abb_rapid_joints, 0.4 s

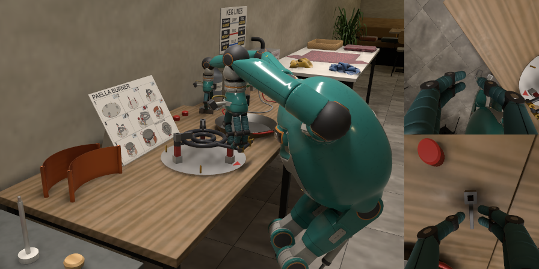R joints 121 113 -111 70 110 -78 85, 404 -682 40, 1 -1 -100, -28 -96 1, 23, tips 0 -21 145, 12 19 146, -12 19 146. L joints 134 105 -71 116 -61 112 -23, 380 355 238, -2 4 -100, 36 -93 -4, 20, tips 0 19 146, 12 -18 147, -12 -19 146. Torso joints 351. Base. Camera 516 1416 650, -4 -94 -34, -100 4 1
T_ROB_R: MoveAbsJ [121.1,112.6,-110.8,70.1,110.5,-77.5,85.0], vmax, fine, tool0;
T_ROB_R: g_MoveTo 22.6;
T_ROB_R: Set_thumb [0.0,-20.5,145.3];
T_ROB_R: Set_index [11.5,19.1,146.4];
T_ROB_R: Set_middle [-11.5,19.3,146.2];
T_ROB_L: MoveAbsJ [134.4,104.9,-71.5,116.0,-61.3,112.1,-22.6], vmax, fine, tool0;
T_ROB_L: g_MoveTo 20.5;
T_ROB_L: Set_thumb [0.0,19.2,145.5];
T_ROB_L: Set_index [11.5,-18.2,146.6];
T_ROB_L: Set_middle [-11.5,-18.6,146.3];
Set_torso [350.7];
Set_base [0.0,0.0,0.0];

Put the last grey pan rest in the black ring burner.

T_ROB_R: MoveAbsJ [119.3,112.0,-112.2,70.4,111.9,-74.3,84.8], vmax, fine, tool0;
T_ROB_R: g_MoveTo 22.9;
T_ROB_R: Set_thumb [0.0,-20.6,145.3];
T_ROB_R: Set_index [11.5,19.6,146.4];
T_ROB_R: Set_middle [-11.5,19.9,146.2];
T_ROB_L: g_MoveTo 20.4;
T_ROB_L: Set_thumb [0.0,19.0,145.0];
T_ROB_L: Set_index [11.5,-18.3,146.5];
T_ROB_L: Set_middle [-11.5,-18.1,146.6];
